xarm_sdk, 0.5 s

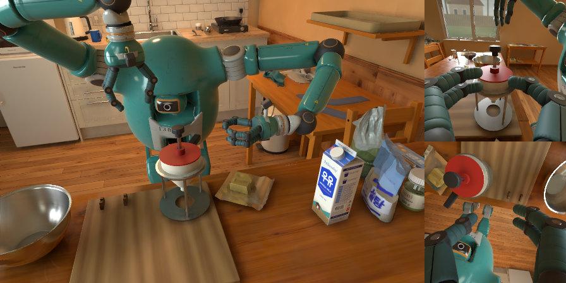R 393 -118 354, 0 1 -100, 27 -96 -1, 55, tips 0 -37 145, 12 35 146, -12 36 146. L 423 109 251, -2 -100 1, -100 2 -2, 34, tips 0 27 130, 12 -25 131, -12 -25 131. Base. Camera 1076 -58 609, -85 17 -50, 21 98 -3
right.set_servo_cartesian([393.4, -117.9, 353.8, -179.7, -0.2, 15.7])
right.set_gripper_position(371)
right.move_thumb(0.0, -36.7, 145.4)
right.move_index(11.5, 35.1, 146.1)
right.move_middle(-11.5, 35.8, 146.4)
left.set_servo_cartesian([422.9, 109.1, 250.7, -62.4, -88.9, 151.1])
left.set_gripper_position(232)
left.move_thumb(0.0, 26.5, 129.7)
left.move_index(11.5, -25.2, 130.8)
left.move_middle(-11.5, -24.7, 130.8)
base.move(0.0, 0.0, 0.0)

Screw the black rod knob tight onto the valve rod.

right.set_servo_cartesian([391.7, -126.5, 355.1, -179.8, 0.0, 17.3])
right.set_gripper_position(376)
right.move_thumb(0.0, -36.9, 145.4)
right.move_index(11.5, 35.5, 146.2)
right.move_middle(-11.5, 36.2, 146.4)
left.set_servo_cartesian([423.2, 109.6, 250.0, -59.3, -89.0, 148.0])
left.set_gripper_position(233)
left.move_index(11.5, -25.3, 130.7)
left.move_middle(-11.5, -25.5, 130.7)
base.move(0.0, 0.1, 0.0)
